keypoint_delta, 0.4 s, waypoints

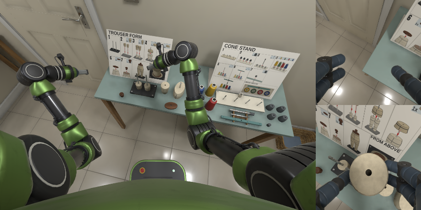R -4 583 537, -24 80 54, 91 -1 41, 44, tips 0 -31 145, 12 31 146, -12 30 146. L -417 588 479, -13 80 58, 97 -1 23, 69, tips 0 44 145, 12 -43 147, -12 -42 146. Base. Camera 1595, 0 89 46, 100 0 0

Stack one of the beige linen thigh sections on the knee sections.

R501500500513499506487500494t500510498i500490498m500491498 L501499500504501501496501499t500500500i500499500m500499500 B500507500
